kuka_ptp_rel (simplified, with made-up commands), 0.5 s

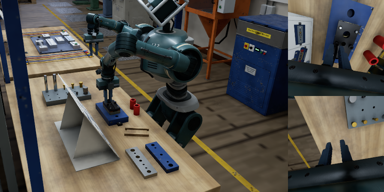R joints 121 96 -99 127 -79 109 -57, 288 -401 242, 0 0 -100, 100 0 0, 22. L joints 113 0 -120 108 -73 56 8, 329 -42 100, 0 0 -100, -100 -2 0, 13. Torso joints 380. Base. Camera 800 1300 809, -41 -80 -43, -90 44 4

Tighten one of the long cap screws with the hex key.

R: PTP_REL {A1 0.01, A2 0.07, A3 -0.01, A4 0.02, A5 -0.02, A6 0.00, A7 -0.04}
L: PTP_REL {A1 -0.50, A2 -2.69, A3 1.38, A4 -2.83, A5 1.13, A6 1.12, A7 0.13}
L: GRIP(19.5)
